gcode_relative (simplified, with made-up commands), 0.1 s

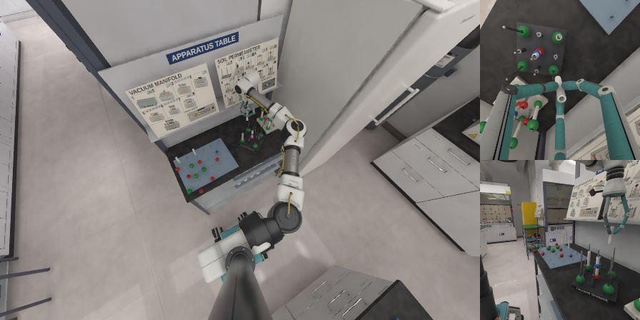R 709 -428 239, 7 1 -100, 96 26 7, 8, tips 0 -9 199, 8 5 199, -11 7 199. Base. Camera 36 -38 1110, 39 -19 -90, -45 -89 0

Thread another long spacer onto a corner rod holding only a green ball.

G91 G1 X1.3 Y-4.7 Z0.4 A0.1 B0.2 C0.0 S0.0
